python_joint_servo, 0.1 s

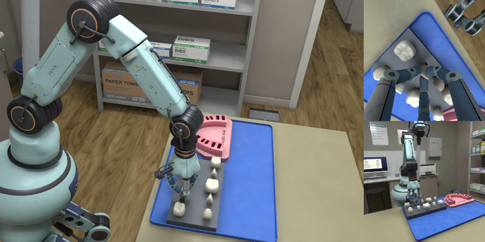R joints 26 20 111 7 40 -122, 392 -195 71, 1 0 -100, -3 100 0, 11, tips 0 -16 146, 11 6 146, -12 5 146. Torso joints 228. Base. Camera 246 -971 905, 13 80 -59, 99 -13 5
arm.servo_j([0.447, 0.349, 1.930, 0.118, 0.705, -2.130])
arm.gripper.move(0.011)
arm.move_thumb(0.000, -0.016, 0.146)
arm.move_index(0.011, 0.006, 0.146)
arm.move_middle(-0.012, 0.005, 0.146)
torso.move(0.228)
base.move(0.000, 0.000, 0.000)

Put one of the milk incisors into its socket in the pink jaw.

arm.servo_j([0.443, 0.308, 1.918, 0.110, 0.756, -2.098])
arm.gripper.move(0.000)
arm.move_thumb(0.000, -0.009, 0.142)
arm.move_index(0.000, 0.000, 0.140)
arm.move_middle(0.000, 0.000, 0.141)
